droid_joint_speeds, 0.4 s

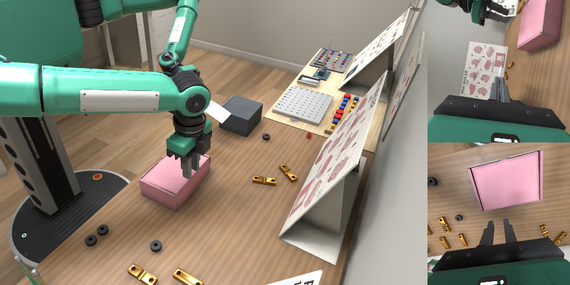R joints 102 13 -111 71 -72 77 54, 691 -42 124, -1 0 -100, 2 100 0, 22. L joints 93 66 -123 132 -28 -44 26, 571 214 143, 89 -41 -19, -21 0 -98, 0. Torso joints 575. Base. Camera 992 -473 632, -38 68 -63, 86 50 2

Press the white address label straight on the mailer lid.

[0.00, 0.00, 0.00, 0.00, 0.00, 0.00, 0.00, 0.80, -0.22, -0.87, 0.16, -0.06, 0.25, -0.81, -0.11, 1.00, 0.000, 0.000, 0.000, 0.000]
